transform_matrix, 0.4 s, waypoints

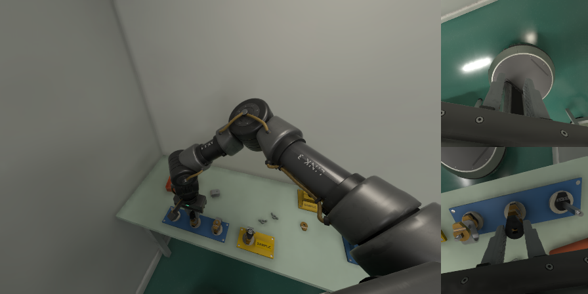R 465 26 99, 0 0 -100, 48 88 0, 27. L 190 260 18, 0 0 -100, 50 -87 0, 30. Base. Camera 132 -17 748, 73 -15 -67, -21 -98 0
right matrix: -0.878 0.478 -0.004 0.465 0.478 0.878 0.000 0.026 0.004 -0.002 -1.000 0.099; gripper: 0.027
left matrix: 0.865 0.501 -0.001 0.190 0.501 -0.865 0.001 0.260 0.000 -0.001 -1.000 0.018; gripper: 0.030
base: 0.000 0.000 0.000

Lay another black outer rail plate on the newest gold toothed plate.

right matrix: -0.878 0.478 -0.003 0.465 0.478 0.878 0.000 0.026 0.003 -0.001 -1.000 0.085; gripper: 0.000
